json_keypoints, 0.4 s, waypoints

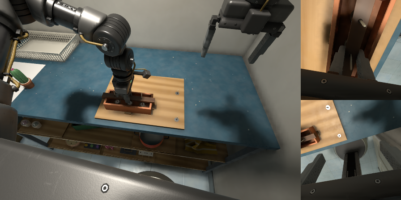R 457 -116 328, 0 0 -100, 0 -100 0, 110. L 444 188 68, 0 0 -100, -100 -9 0, 23. Camera 122 16 541, 57 13 -81, 22 -98 0
{"right": {"points": [457.3, -115.8, 448.4, 457.2, -50.8, 328.4, 457.2, -180.8, 328.4]}, "left": {"points": [444.3, 188.4, 188.4, 422.5, 186.4, 68.4, 465.6, 190.3, 68.4]}}

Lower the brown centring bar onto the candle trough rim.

{"right": {"points": [456.6, -115.8, 448.8, 456.6, -50.8, 328.8, 456.6, -180.8, 328.8]}, "left": {"points": [443.9, 188.5, 185.1, 434.0, 187.5, 65.1, 454.1, 189.3, 65.1]}}
